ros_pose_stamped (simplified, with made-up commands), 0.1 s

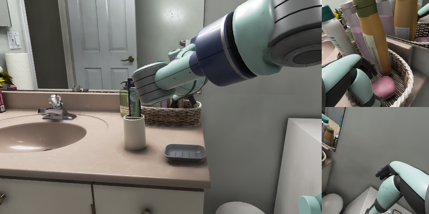R 523 14 384, 0 0 -100, 100 0 0, 96, tips 15 -12 123, 21 106 124, 4 106 125, -13 107 122. L 668 384 52, 25 -17 -95, -38 -92 6, 58, tips 15 -10 124, 21 -84 125, 4 -83 125, -12 -84 121. Camera -278 377 345, 95 12 -28, 12 -99 -1
right_pose: {position: {x: 0.5228, y: 0.0136, z: 0.3835}, orientation: {x: 0.708, y: 0.707, z: -0.001, w: 0.000}}
right_gripper: {position: 0.0960}
right_thumb: {thumb_x: 0.0149, thumb_y: -0.0120, thumb_z: 0.1231}
right_index: {index_x: 0.0211, index_y: 0.1056, index_z: 0.1242}
right_middle: {middle_x: 0.0039, middle_y: 0.1063, middle_z: 0.1253}
right_ring: {ring_x: -0.0126, ring_y: 0.1067, ring_z: 0.1216}
left_pose: {position: {x: 0.6684, y: 0.3838, z: 0.0523}, orientation: {x: 0.970, y: -0.188, z: 0.139, w: 0.059}}
left_gripper: {position: 0.0582}
left_thumb: {thumb_x: 0.0154, thumb_y: -0.0102, thumb_z: 0.1245}
left_index: {index_x: 0.0213, index_y: -0.0836, index_z: 0.1253}
left_middle: {middle_x: 0.0040, middle_y: -0.0831, middle_z: 0.1251}
left_ring: {ring_x: -0.0123, ring_y: -0.0837, ring_z: 0.1214}

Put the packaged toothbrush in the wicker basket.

right_pose: {position: {x: 0.5227, y: 0.0135, z: 0.3835}, orientation: {x: 0.708, y: 0.707, z: 0.000, w: 0.000}}
left_pose: {position: {x: 0.6678, y: 0.3818, z: 0.0842}, orientation: {x: 0.970, y: -0.189, z: 0.139, w: 0.055}}
left_gripper: {position: 0.0588}
left_thumb: {thumb_x: 0.0154, thumb_y: -0.0100, thumb_z: 0.1245}
left_index: {index_x: 0.0213, index_y: -0.0841, index_z: 0.1252}
left_middle: {middle_x: 0.0040, middle_y: -0.0834, middle_z: 0.1251}
left_ring: {ring_x: -0.0123, ring_y: -0.0835, ring_z: 0.1214}
